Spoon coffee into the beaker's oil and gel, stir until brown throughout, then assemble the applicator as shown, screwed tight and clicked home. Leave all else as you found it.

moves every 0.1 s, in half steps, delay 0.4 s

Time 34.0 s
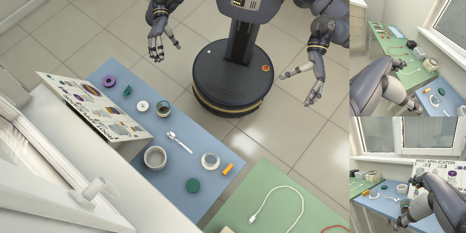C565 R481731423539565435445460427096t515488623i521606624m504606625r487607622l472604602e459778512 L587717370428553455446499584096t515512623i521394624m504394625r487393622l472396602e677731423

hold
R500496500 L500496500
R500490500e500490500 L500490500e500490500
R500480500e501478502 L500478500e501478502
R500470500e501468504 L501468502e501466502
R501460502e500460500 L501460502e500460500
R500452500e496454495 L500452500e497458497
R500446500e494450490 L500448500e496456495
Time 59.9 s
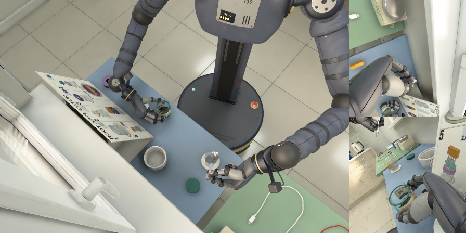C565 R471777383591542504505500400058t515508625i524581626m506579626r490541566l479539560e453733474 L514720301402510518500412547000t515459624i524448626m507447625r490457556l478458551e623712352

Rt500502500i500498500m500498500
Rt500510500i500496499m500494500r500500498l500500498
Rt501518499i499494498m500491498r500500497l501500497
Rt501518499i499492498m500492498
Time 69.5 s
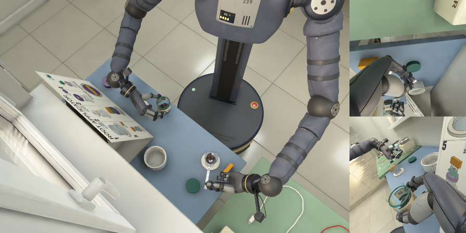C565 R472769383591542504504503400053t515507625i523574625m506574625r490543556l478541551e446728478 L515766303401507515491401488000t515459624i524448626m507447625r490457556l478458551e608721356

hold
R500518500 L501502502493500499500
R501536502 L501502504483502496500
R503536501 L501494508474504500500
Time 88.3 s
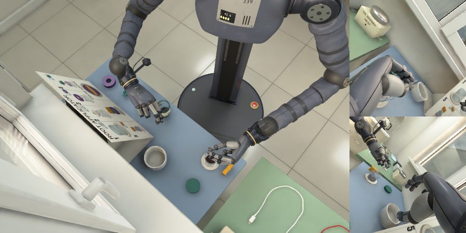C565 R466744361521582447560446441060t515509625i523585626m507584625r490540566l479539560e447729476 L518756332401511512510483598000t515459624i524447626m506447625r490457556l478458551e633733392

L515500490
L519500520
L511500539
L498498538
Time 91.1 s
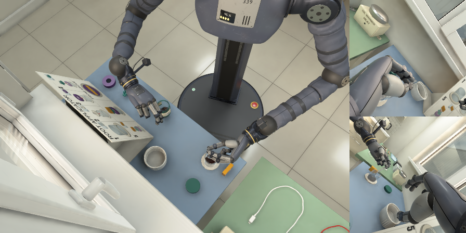C565 R466745361521582447560446441060t515509625i523585626m507584625r490540566l479539560e447729476 L517756332401511512510483598000t514459624i524448626m506447625r490457556l478458551e633734393

L504500468
L515500490
L519500520
L511500539
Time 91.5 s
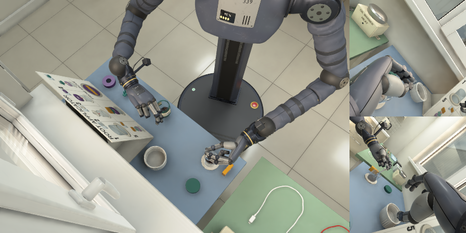C565 R466745361521582447560446441060t515509625i523585626m507584625r490540566l479539560e447729476 L515756330401511512510483598000t514459624i524448626m506447625r490457556l478458551e631734392

L498498538
L485500510
L481500480
L489500461
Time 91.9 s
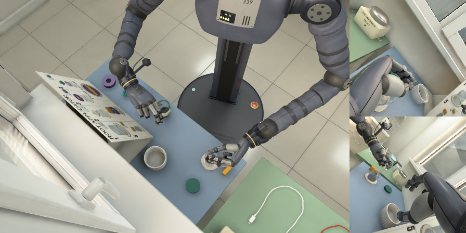C565 R466745361521582447560446441060t515509625i523585626m507584625r490540566l479539560e447729476 L518756330401512512510483598000t514459624i524448626m506447626r490457556l478458551e633732390

L504500462
L515500490
L517500521
L509500539t502488495
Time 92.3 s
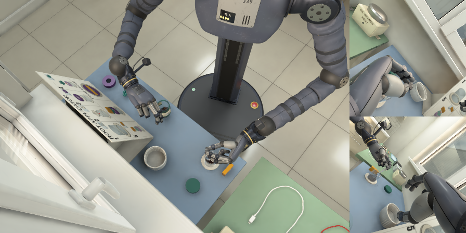C565 R466745361521582447560446441060t515509625i523585626m507584625r490540566l479539560e447729476 L515756330401511512510483598000t514459624i524448626m506447625r490457556l478458551e631734392

L499498539
L487500512
L483500479
L488500460
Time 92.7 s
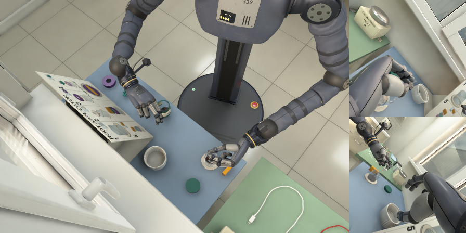C565 R466745361521582447560446441060t515509625i523585626m507584625r490540566l479539560e447729476 L518756330401512512510483598000t514459624i524448626m506447625r490457556l478458551e633732389

L501500461
L515500490
L520500522
L512500540
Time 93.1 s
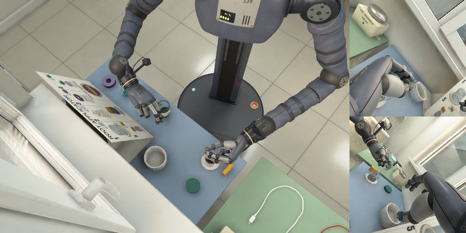C565 R466744361521582447560446441060t515509625i523585626m507584625r490540566l479539560e447729476 L516756330401511512510483598000t515459624i524448626m506447625r490457556l478458551e631734393

L498498538
L485500510
L481500480
L489500461
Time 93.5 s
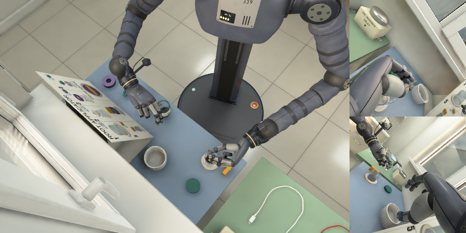C565 R466745361521582447560446441060t515509625i523585626m507584625r490540566l479539560e447729476 L518756330401512512510483598000t515459624i524448626m506447625r490457556l478458551e633732389

L502500462
L515500490
L519500520
L511500539
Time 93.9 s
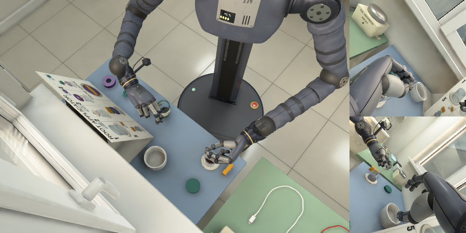C565 R465745361521582447560446441060t515509625i523585626m507584625r490540566l479539560e447729476 L515756330401511512510483598000t515459624i524448626m506447625r490457556l478458551e631734393

L498498538
L485500510
L481500480
L489500461
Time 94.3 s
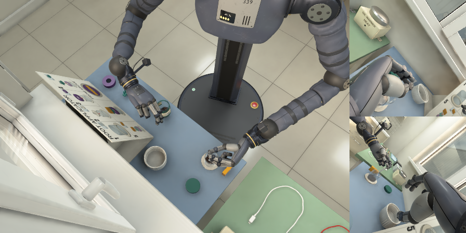C565 R466745361521582447560446441060t515509625i523585626m507584625r490540566l479539560e447729476 L518756330401512512510483598000t515459624i524448626m506447625r490457556l478458551e633732389

L504500462
L515500490
L520500522
L510500541
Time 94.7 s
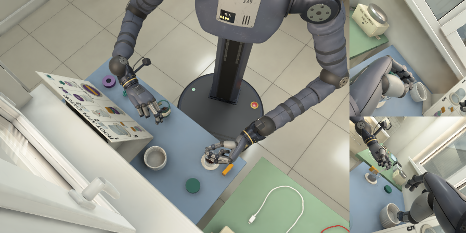C565 R466744361521582447560446441060t515509625i523585626m507584625r490540566l479539560e447729476 L516756331401511512510483598000t515459624i524448626m506447625r490457556l478458551e631734393

L498498538
L485500510
L480502478
L489500461
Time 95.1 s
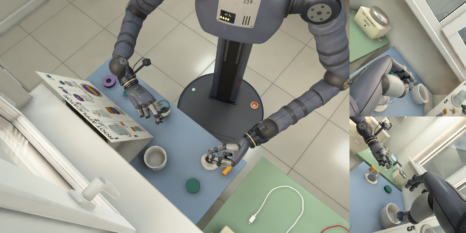C565 R466745361521582447560446441060t515509625i523585626m507584625r490540566l479539560e447729476 L519756330401512512510483598000t515459624i524448626m506447625r490457556l478458551e633732390

L504500462
L515500490
L519498520
L509500533
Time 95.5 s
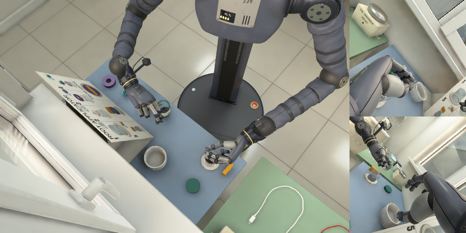C565 R466744361521582447560446441060t515509625i523585626m507584625r490540566l479539560e447729476 L516756331401511512510483598000t515459624i524448626m506447625r490457556l478458551e631734393

L496500527
L493500514
hold
hold
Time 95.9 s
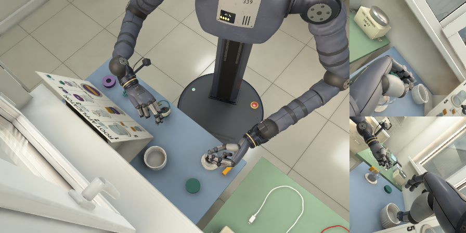C565 R466745361521582447560446441060t515509625i523585626m507584625r490540566l479539560e447729476 L518756329401512512510483598000t515459624i524448626m506447625r490457556l478458551e633732389

hold
hold
L493500492
L485500484
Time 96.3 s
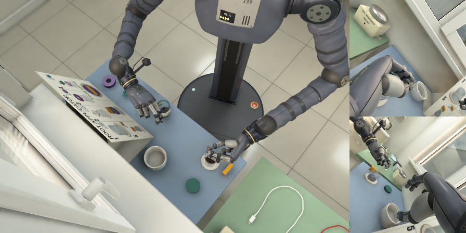C565 R466745361521582447560446441060t515509625i523585626m507584625r490540566l479539560e447729476 L517756332401511512510483598000t515459624i524448626m506447625r490457556l478458551e632734393

L491500471
L504500466
L515500490
L520500522
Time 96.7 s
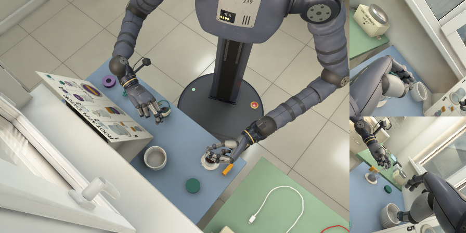C565 R466744361521582447560446441060t515509625i523585626m507584625r490540566l479539560e447729476 L517756331401511512510483598000t515459624i524448626m506447625r490457556l478458551e632734393

L512500540
L498498538
L485500510
L481500480
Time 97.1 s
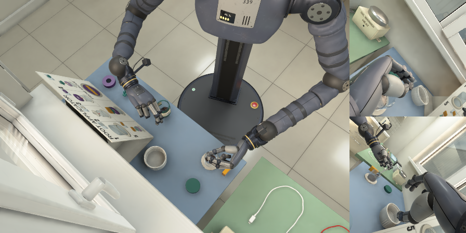C565 R466745360521582447560446441060t515509625i523585626m507584625r490540566l479539560e447729476 L517756327401511512510483598000t515459624i524448626m506447625r490457556l478458551e632732388

L489500461
L502500462
L515500490
L519500520
